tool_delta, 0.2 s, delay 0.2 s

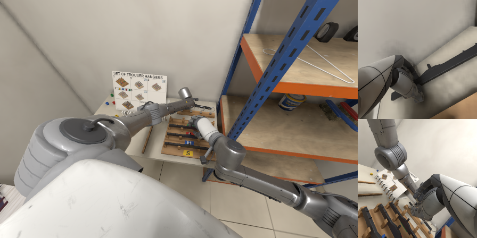R 70 499 343, -24 83 50, -35 -55 75, 25, tips 15 30 134, 25 71 135, 7 71 135, -12 72 131. L 75 742 756, 0 100 0, -16 0 -99, 6, tips 17 -35 121, 21 -67 121, 7 -47 71, -11 -45 63. Base. Head 33 51. Camera 1593, 0 78 63, 100 0 0

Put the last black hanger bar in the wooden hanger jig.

R542535456490522467499t500500500i500500500m500500500r500500500 L500500501500500500494t502476491i502522489m500499497r500499498 B500500500
